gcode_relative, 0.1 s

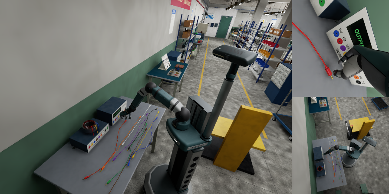R 407 -525 43, -19 -27 -94, 85 -53 -2, 14, tips 15 26 125, 15 67 126, 6 43 74. Base. Camera 698 741 1108, -33 -79 -51, -94 34 8

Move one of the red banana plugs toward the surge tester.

G91 G1 X-1.0 Y2.0 Z-1.9 A0.0 B0.0 C0.0 S13.8
M100 (thumb) 0.0 1.1 0.0
